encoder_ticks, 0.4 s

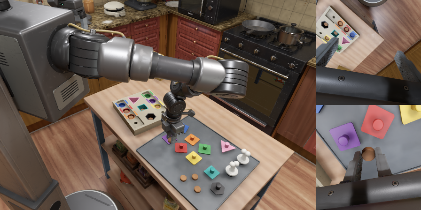R joints 69 69 -114 119 -53 -27 -10, 306 -425 74, 0 0 -100, -59 -81 0, 26. L joints 136 5 -92 125 -61 37 -141, 316 15 490, 0 0 -100, 0 100 0, 110. Torso joints 914. Base. Camera -353 -615 832, 72 28 -64, 38 -92 2
2838,2831,746,3407,1441,1745,1932,26,3596,2102,997,3471,1353,2472,446,110,914,0,0,2048

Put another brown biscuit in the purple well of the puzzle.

2887,2657,765,3313,1375,1805,2049,24,3596,2103,997,3470,1353,2473,445,110,913,0,0,2048
